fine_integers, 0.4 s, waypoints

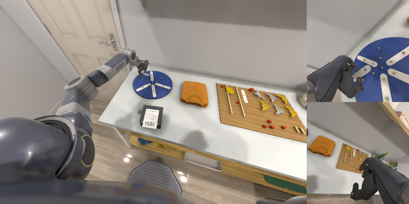R 334 -318 354, 0 0 -100, 94 -34 0, 26, tips 17 19 107, 16 75 107, 6 44 74, -10 40 66, -21 39 60. L 709 278 75, 0 0 -100, -99 17 0, 10, tips 18 -29 107, 18 -64 108, 7 -45 64, -10 -42 57, -22 -41 52. Base. Head 16 53. Camera 105 24 583, 58 16 -80, 28 -96 0
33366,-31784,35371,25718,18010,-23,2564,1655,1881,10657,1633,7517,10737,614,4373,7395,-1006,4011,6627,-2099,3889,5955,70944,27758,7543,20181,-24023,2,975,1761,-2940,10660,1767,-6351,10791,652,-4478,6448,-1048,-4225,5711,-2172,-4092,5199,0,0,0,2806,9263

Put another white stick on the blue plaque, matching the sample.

33373,-32196,35253,25758,18014,4,2564,1650,1888,10653,1575,7484,10818,616,4379,7371,-1014,3995,6548,-2068,3876,5960,70967,27372,7650,20172,-24061,-32,0,1724,-3159,10467,1856,-5864,10550,654,-4486,6450,-1067,-4247,5679,-2118,-4048,5231,14,-41,-7,2822,9263
